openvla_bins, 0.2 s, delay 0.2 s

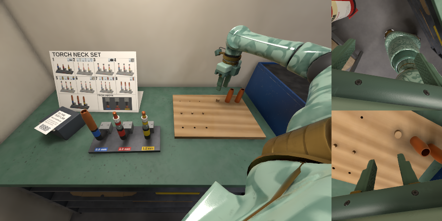R 272 -117 654, 1 73 69, 82 -40 41, 40. L -409 186 114, 0 72 69, 77 -45 46, 110. Base. Head -40 44. Camera 512, 0 -72 -69

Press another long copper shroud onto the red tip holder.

146 127 138 128 128 128 92 128 128 128 128 128 128 255 128 128 128 128 128
